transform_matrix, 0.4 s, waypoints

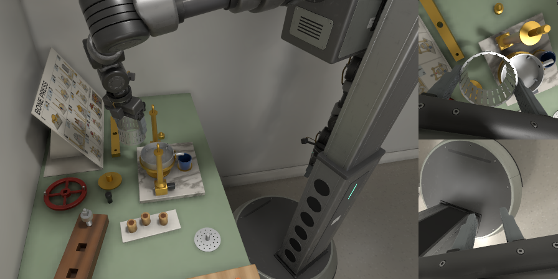R 83 -172 523, 3 24 -97, 47 -86 -19, 40. L 343 553 937, 10 -18 -98, -87 -49 0, 85. Base. Camera -405 830 1572, 58 -47 -66, -59 -81 6
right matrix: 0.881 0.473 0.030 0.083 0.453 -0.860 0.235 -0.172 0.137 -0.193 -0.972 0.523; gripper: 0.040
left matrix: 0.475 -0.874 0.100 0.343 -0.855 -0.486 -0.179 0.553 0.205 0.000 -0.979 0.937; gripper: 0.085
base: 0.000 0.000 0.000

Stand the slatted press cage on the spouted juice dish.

right matrix: 0.881 0.473 0.030 0.083 0.454 -0.860 0.235 -0.173 0.137 -0.193 -0.971 0.523
left matrix: 0.432 -0.897 0.093 0.270 -0.877 -0.442 -0.186 0.515 0.208 -0.001 -0.978 0.918; gripper: 0.076
